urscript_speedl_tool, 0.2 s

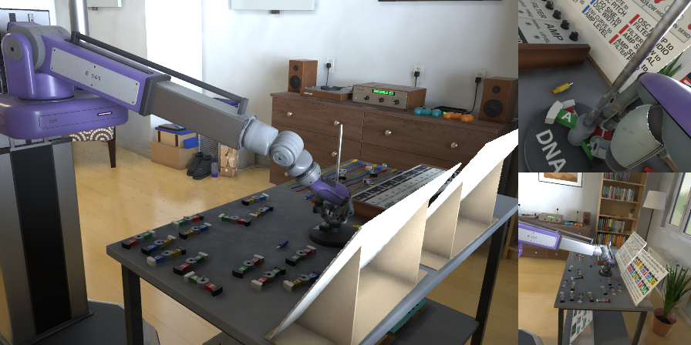R 201 465 1068, 9 98 18, 98 -6 -18, 12, tips 14 34 121, 23 61 122, 6 62 122, -8 28 65, -17 30 57. Base. Camera 525, 1 31 95, 100 -3 0

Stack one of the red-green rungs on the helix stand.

speedl(in_tool([0.002, 0.003, -0.022, 0.00, 0.00, 0.00]), a=5)
rq_move(201)
set_thumb([-0.001, -0.024, 0.001])
set_index([-0.001, 0.028, 0.002])
set_middle([-0.001, 0.026, 0.002])
set_ring([-0.002, 0.005, 0.005])
set_little([0.000, 0.000, 0.000])
set_base([0.000, 0.000, 0.00])
